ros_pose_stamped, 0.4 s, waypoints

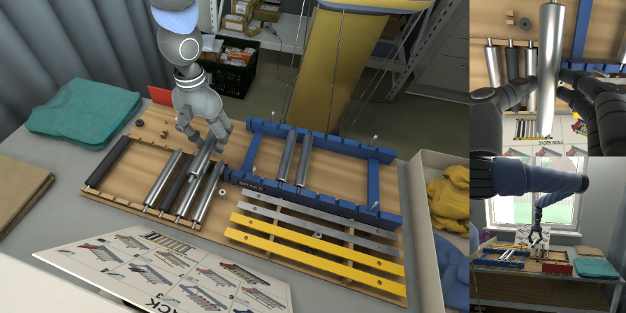R 741 -388 174, 1 10 -100, 8 99 10, 26, tips 0 -25 176, 15 24 177, -15 23 178. Base. Camera 1105 -225 653, -57 -14 -81, -25 97 0
pose: {position: {x: 0.7405, y: -0.3883, z: 0.1740}, orientation: {x: 0.038, y: 0.998, z: 0.049, w: 0.005}}
gripper: {position: 0.0255}
thumb: {thumb_x: 0.0000, thumb_y: -0.0246, thumb_z: 0.1757}
index: {index_x: 0.0152, index_y: 0.0235, index_z: 0.1775}
middle: {middle_x: -0.0152, middle_y: 0.0233, middle_z: 0.1778}
base: {forward: 0.0000, left: 0.0000, turn_left: 0.000}

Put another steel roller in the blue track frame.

pose: {position: {x: 0.7029, y: -0.2460, z: 0.1756}, orientation: {x: 0.039, y: 0.998, z: -0.058, w: 0.000}}
gripper: {position: 0.0106}
thumb: {thumb_x: 0.0000, thumb_y: -0.0039, thumb_z: 0.1678}
index: {index_x: 0.0152, index_y: 0.0070, index_z: 0.1717}
middle: {middle_x: -0.0152, middle_y: 0.0058, middle_z: 0.1719}
